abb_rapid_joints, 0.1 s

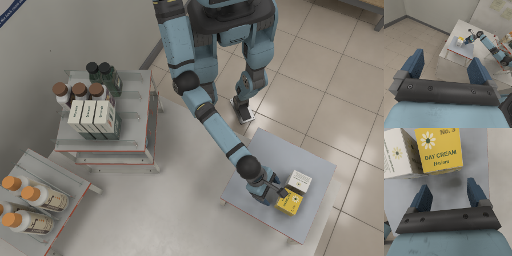R joints 39 2 -19 64 30 -70 -29, 780 -126 216, 40 39 -83, 69 -72 0, 75. L joints -7 31 56 138 -87 79 -15, 363 482 579, 84 -50 -19, -50 -86 8, 94. Torso joints 566. Camera 912 -374 1296, -38 5 -92, 27 96 -6
T_ROB_R: MoveAbsJ [38.7,2.4,-18.6,64.0,29.9,-70.5,-29.5], vmax, fine, tool0;
T_ROB_R: g_MoveTo 75.0;
T_ROB_L: MoveAbsJ [-7.3,30.6,56.3,138.3,-86.5,78.8,-15.2], vmax, fine, tool0;
T_ROB_L: g_MoveTo 94.0;
Set_torso [566.2];

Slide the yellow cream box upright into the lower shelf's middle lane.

T_ROB_R: MoveAbsJ [40.2,1.3,-18.9,58.9,30.2,-67.4,-31.2], vmax, fine, tool0;
